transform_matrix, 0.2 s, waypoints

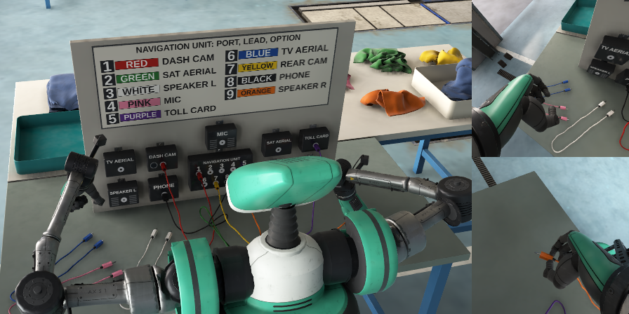R 432 -373 78, 51 -7 -86, -76 -51 -40, 2, tips 17 35 106, 18 58 107, 7 45 62, -10 43 55, -22 42 51. L 459 397 247, 11 -41 -91, -61 -74 26, 12, tips 17 -28 107, 17 -66 108, 6 -44 75, -10 -40 66, -22 -39 59. Base. Camera -828 367 1272, 79 -23 -57, -25 -97 3
right matrix: 0.413 -0.757 0.506 0.432 -0.856 -0.512 -0.068 -0.373 0.310 -0.405 -0.860 0.078; gripper: 0.002; thumb: 0.017 0.035 0.106; index: 0.018 0.058 0.107; middle: 0.007 0.045 0.062; ring: -0.010 0.043 0.055; little: -0.022 0.042 0.051
left matrix: 0.782 -0.614 0.108 0.459 -0.529 -0.745 -0.407 0.397 0.330 0.261 -0.907 0.247; gripper: 0.012; thumb: 0.017 -0.028 0.107; index: 0.017 -0.066 0.108; middle: 0.006 -0.044 0.075; ring: -0.010 -0.040 0.066; little: -0.022 -0.039 0.059
base: 0.000 0.000 0.000

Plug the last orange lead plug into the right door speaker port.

right matrix: 0.740 -0.324 0.590 0.496 -0.624 -0.658 0.421 -0.350 0.252 -0.680 -0.689 0.088; gripper: 0.000; thumb: 0.021 0.054 0.094; index: 0.022 0.041 0.097; middle: 0.007 0.044 0.063; ring: -0.010 0.044 0.055; little: -0.021 0.042 0.050
left matrix: 0.787 -0.607 0.113 0.459 -0.522 -0.752 -0.402 0.396 0.329 0.257 -0.909 0.248; thumb: 0.017 -0.028 0.106; index: 0.017 -0.067 0.107; middle: 0.006 -0.043 0.075; ring: -0.010 -0.041 0.067; little: -0.022 -0.040 0.058
base: 0.000 0.000 0.001
